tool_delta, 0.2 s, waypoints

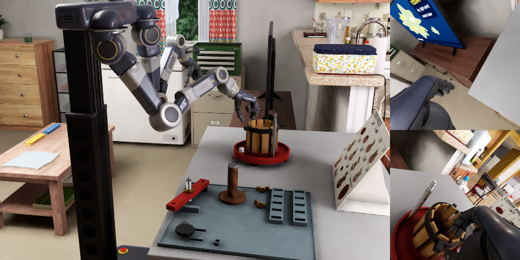R 214 523 1723, 15 99 5, 93 -16 34, 30, tips 15 25 124, 24 69 125, 7 69 125, -10 41 66, -22 39 59. L -11 461 2078, -2 100 -9, -63 -9 -77, 96, tips 15 12 123, 21 -106 124, 4 -106 125, -13 -107 122, -28 -104 102. Base. Camera 715, 0 32 95, 100 1 0

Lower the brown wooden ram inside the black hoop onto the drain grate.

R398436460506501492507t500496500i500504500m500504500r500500499l500500500 L500501499501500500500 B500500500
